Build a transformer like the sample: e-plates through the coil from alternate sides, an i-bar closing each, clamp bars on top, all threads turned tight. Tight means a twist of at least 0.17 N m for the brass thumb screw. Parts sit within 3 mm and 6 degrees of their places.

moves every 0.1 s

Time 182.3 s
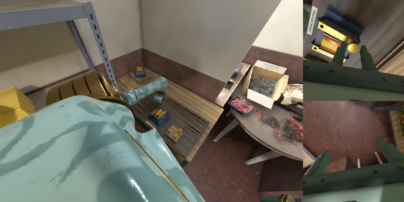C548 R597616236501600500449500586110e606551165 L514656382501600499534500594033e458596336 E560548

L500500499500442501500
L500500500499442501500e508508491
L500500500500442500500
L500499500500442500500
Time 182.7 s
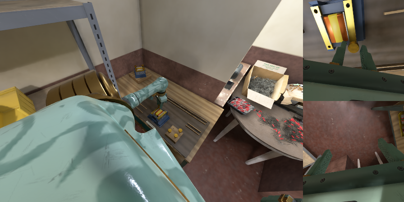C548 R597616236501600500449500586110e606551165 L514656382501600499448501586033e461599332 E560548

L499499500500442501500
L500500499500442501500
L500500499500442500500e514509487
L500499500500442500500
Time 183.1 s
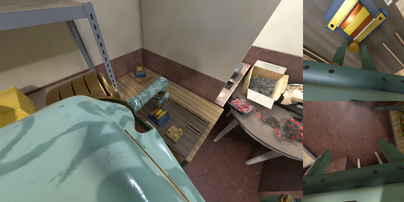C548 R597617236501600500449500586110e606551165 L514656382501600500401501513033e466603327 E560548

L500500500500442501500
L500500500500442501500
L500500499500441501500
L500500499500442501500
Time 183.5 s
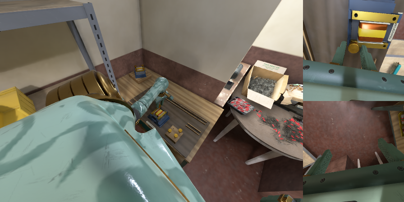C548 R597617236501600500449500586110e606551165 L514656382501600499428500430033e474606322 E560548

L500499500500442501500
L500499500500446501500e519504489
L499500499501467501500
L500500500501493500467
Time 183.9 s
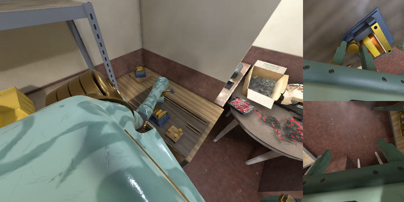C548 R597616236501600500449500586110e606551165 L514656382501600499493499400033e481608317 E560548

L500499500500524500500
L499499500500547500500
L499499500500557499500
L499499500500559499500
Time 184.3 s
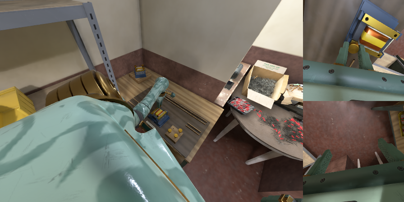C548 R597616236501600500449500586110e606551165 L514656382501600499440500420023e475607321 E560548

L500499500500559499500
L500499500501559499500
L500499501501559499500
L500499501500558499500
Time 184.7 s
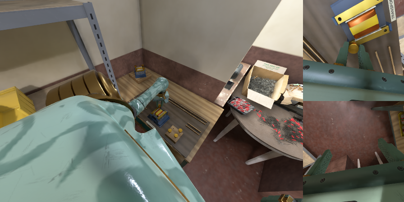C548 R597616236501600500449500586110e606551165 L514656382500600500401500487023e467604326 E560548

L500499501500558499500
L500499501500559499500
L501499501500558499500
L501499501500558499500
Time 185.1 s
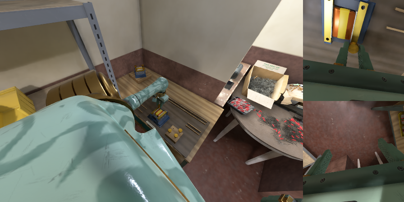C548 R597616236501600500449500586110e606551165 L514656382500600500436500577023e462600332 E560548

L501499500500558499500
L501499500500558499500
L501499500499558499500e496493506
L501499500499559499500
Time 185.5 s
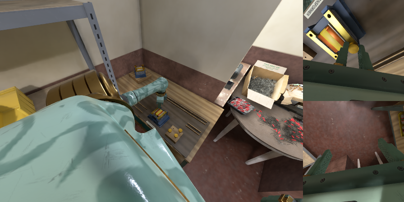C548 R597616236501600500449500586110e606551165 L514656382500600500520500598023e459596335 E560548

L501499500499558499500
L501499500500558499500
L501499499500559499500e497495505
L501499499500558500500
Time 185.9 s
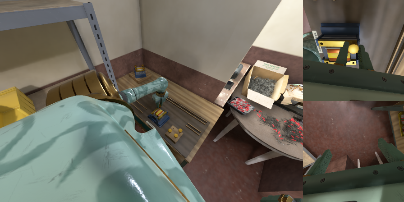C548 R597617236501600500449500586110e606551165 L514656382501600499583500555023e457593338 E560548

L501499499500558499500
L500499499500559499500e497496504
L500499499500559499500
L500499499500554499500
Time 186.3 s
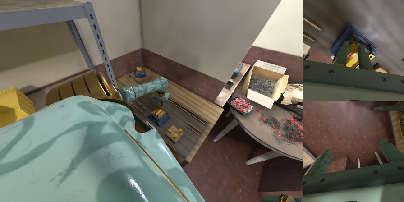C548 R597617236501600500449500586110e606551165 L514656382500600499591500459023e456591340 E560548

L500499499500533499500
L500499499500511499500
hold
hold
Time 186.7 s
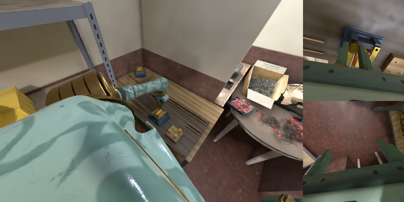C548 R597616236501600500449500586110e606551165 L514656382500600500575500434023e455590341 E560548

L500499499499475500510
L500499499499450500500e503506495
L499499500500442500500
L499500500500442500500
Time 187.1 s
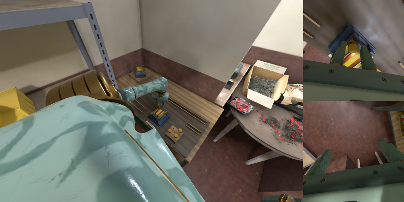C548 R597616236501600500449500586110e606551165 L514656382501600499599499488033e456592340 E560548

L500500500500442500500
L500499500500442501500e504507494
L500499500500442501500
L500500499500441500500
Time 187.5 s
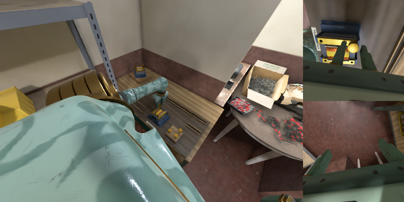C548 R597616236501600500449500586110e606551165 L514656382501600499572500569033e457594337 E560548

L500500500500441500500
L500500500499442500500e506507492
L500499500500442500500
L500500499500442501500
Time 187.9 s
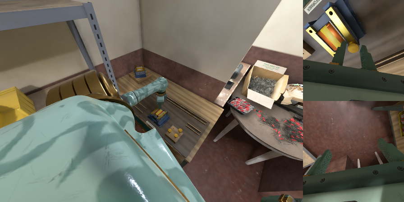C548 R597616236501600500449500586110e606551165 L514656382501600500490501600033e459597334 E560548

L500500499499442501500
L500499500500442501500
L499499500500441501500e510509489
L500500500500442500500
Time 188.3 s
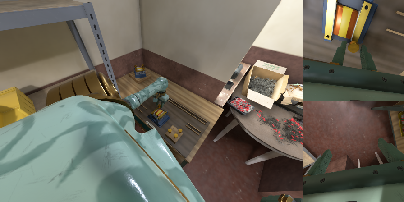C548 R597617236501600500449500586110e606551165 L514656382501600499416501555033e463601331 E560548

L500500500500442500500
L500499500500442501500
L500500499500442501500
L500500499500442501500
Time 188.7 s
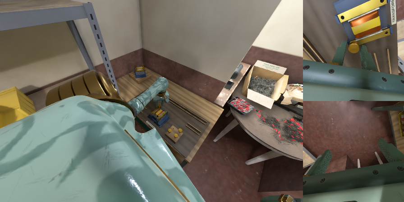C548 R597617236501600500449500586110e606551165 L514656382501600499405500468033e468604326 E560548

L500499500500442501500
L499499500500442501500
L500500500501442501500
L500500499501446501500
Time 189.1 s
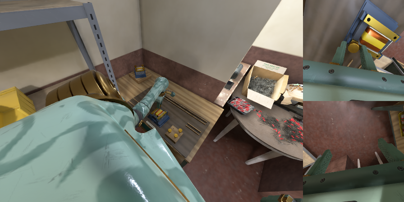C548 R597617236501600500449500586110e606551165 L514656382501600499465500406033e477607320 E560548

L500499499500467501500
L500499500500494500467
L500500501501523500500
L499500500501547500500
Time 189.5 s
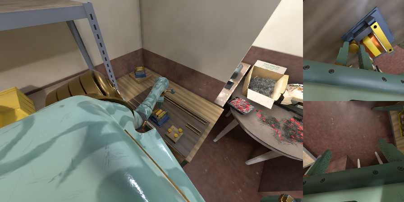C548 R597617236501600500449500586110e606551165 L514656382500600499479499402023e479607319 E560548

L499500500500557499500e475496514
L499500500500559499500
L499500500501560499500
L500500501501559499500
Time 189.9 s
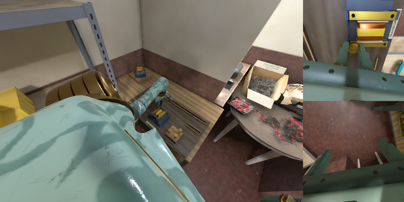C548 R597616236501600500449500586110e606551165 L514656382501600499411500455023e470605324 E560548

L500500501500558499500
L500500501500559499500
L500500501500559499500
L500500501501559499500
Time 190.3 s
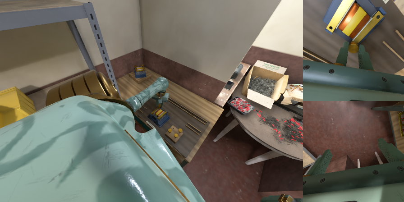C548 R597616236501600500449500586110e606551165 L514656382500600499405501531023e464601330 E560548

L501500501500559499500
L501500501500559499500
L501500501500558499500e494493507
L501500500500558499500
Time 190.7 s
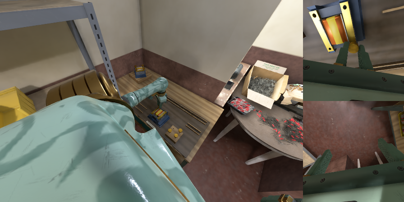C548 R597616236501600500449500586110e606551165 L514656382500600500475500597023e460598334 E560548

L501500500500559499500
L501500500500559499500
L501500500500559499500e497495505
L501500499500558499500
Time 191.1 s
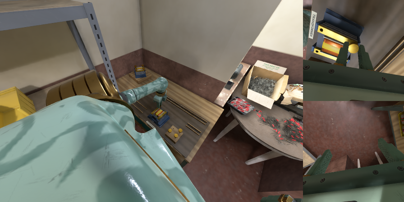C548 R598617236501600500449500586110e606551165 L514656382501600500552500586023e457594337 E560548

L501500499500558499500
L501500499500558499500
L501500499500558499500e499497503
L500500499500557499500
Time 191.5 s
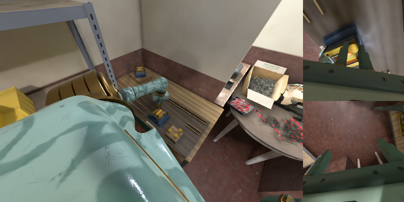C548 R597617236501600500449500586110e606551165 L514656382500600499600500502023e456592340 E560548

L500500499500558499500
L500500499500555499500
L500500499500534500500
hold
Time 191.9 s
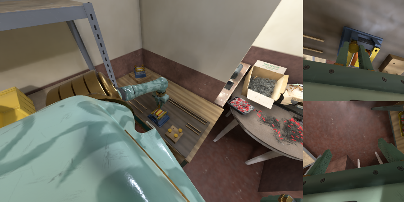C548 R597617236501600500449500586110e606551165 L514656382500600500578500437023e455590341 E560548

hold
hold
L499500499499475500510e501505496
L499500499499450500500
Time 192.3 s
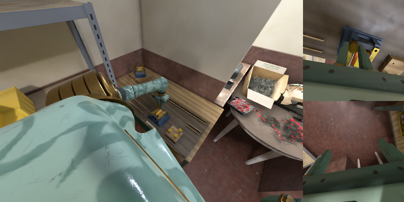C548 R597617236501600500449500586110e606551165 L514656382500600499584499446028e455590341 E560548

L500500499500442500500
L500499500500442501500
L500500500500442501500e504506494
L500499500500442500500
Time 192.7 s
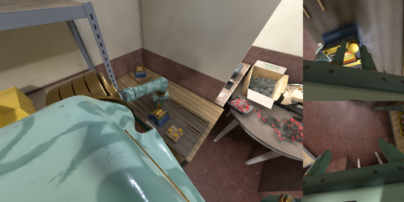C548 R597616236501600500449500586110e606551165 L514656382501600499595500532033e456593339 E560548

L499499500500442500500
L499500500500442501500
L500500500500441501500e506508493
L501499500500441500500
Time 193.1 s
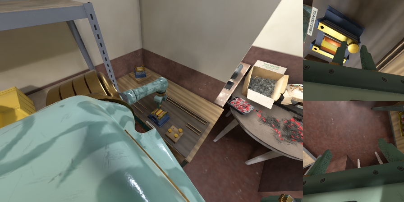C548 R597617236501600500449500586110e606551165 L514656382501600499545500589033e458595336 E560548

L500499500500442500500
L499500500500442501500
L500500499500441501500
L500500499500441500500e509509490
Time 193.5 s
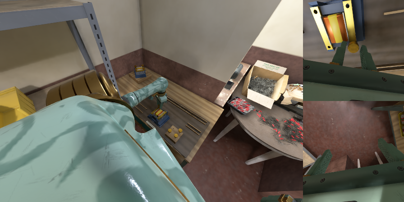C548 R597616236501600500449500586110e606551165 L514656382501600500448501585033e460598333 E560548

L500499500500442500500
L500500500500443500500
L500500500500442500500
L500500500500442501500
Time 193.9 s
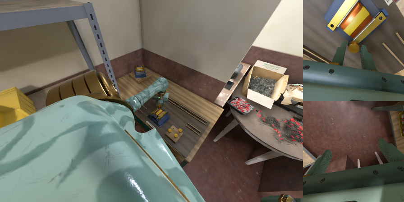C548 R597617236501600500449500586110e606551165 L514656382501600500403501524033e464602329 E560548

L500499500500441501500
L500499499500441500500
L500499499500442500500
L500500500500443501500
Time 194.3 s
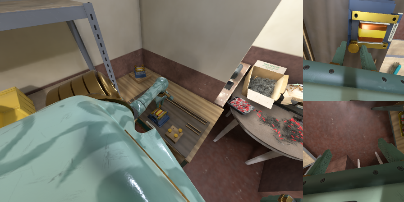C548 R597617236501600500449500586110e606551165 L514656382501600500428501431033e471606323 E560548

L499500500500442501500
L500500499500446501500
L500500499500467501500
L500499500500493501467
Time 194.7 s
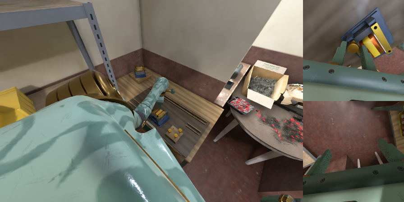C548 R597617236501600500449500586110e606551165 L514656382501600499493499400033e479607319 E560548

L499499500501524500500
L499500500501547499500
L499500500500557500500
L499500500500559500500
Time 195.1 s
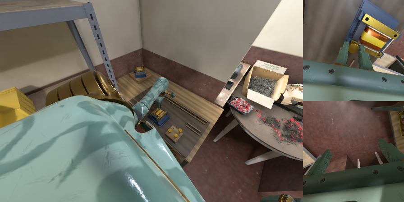C548 R597617236501600500449500586110e606551165 L514656382500600500440500420023e474606322 E560548

L500500500500559499500
L500500500500560499500
L500500501500559499500
L500500501500559499500
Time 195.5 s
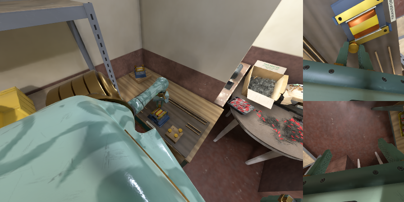C548 R597617236501600500449500586110e606551165 L514656382500600499400500497023e466603328 E560548

L500500501500559499500
L500500501500559499500
L500500501500559498500
L501500501500559498500
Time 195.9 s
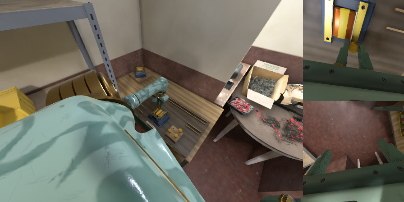C548 R597617236501600500449500586110e606551165 L514656382501600499436501577023e461599333 E560548

L501500500500558499500
L501500500500558499500e495494507
L501500500500559499500
L501500500500559499500
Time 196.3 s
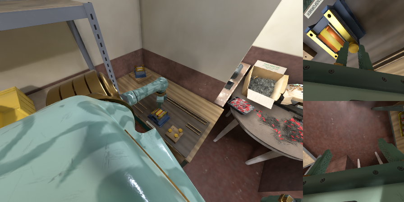C548 R597617236501600500449500586110e606551165 L514656382501600499520500598023e458596336 E560548

L501500500500558499500
L501500500500558499500e498495504
L501500499500558500500
L501500499500559499500
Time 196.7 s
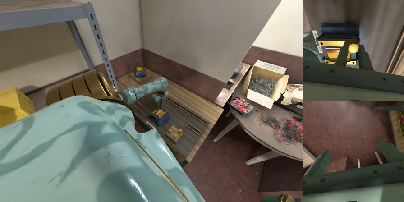C548 R598617236501600500449500586110e606551165 L514656382500600499589500545023e457593339 E560548

L500500499500558499500
L500500499500558499500e497497503
L500500499500558499500
L500500499500555499500
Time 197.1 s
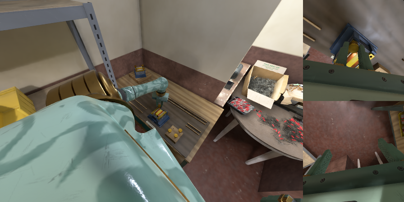C548 R597617236501600500449500586110e606551165 L514656382500600499591500459023e456590341 E560548

L500500499500533499500
L500500499500511500500
L500500499499502500500
hold
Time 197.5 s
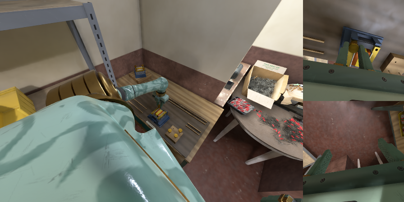C548 R597617236501600500449500586110e606551165 L514656382500600500575500434023e455590342 E560548

hold
L499500499500476500510
L499500499500451500500e501506495
L500499500500443500500
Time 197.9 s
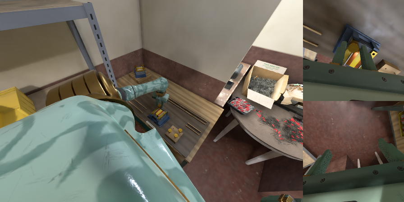C548 R597617236501600500449500586110e606551165 L514656382500600499594500465033e455591341 E560548

L500499500500443500500
L500499500500443500500
L500500500500443500500e504507494
L500500500500443500500
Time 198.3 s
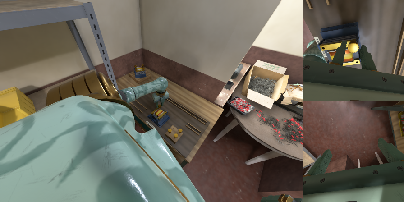C548 R597616236501600500449500586110e606551165 L514656382501600499587499549033e456593339 E560548

L500500500499443501500
L500499500500443501500
L500499500500442500500
L499500499500443500500e505508492
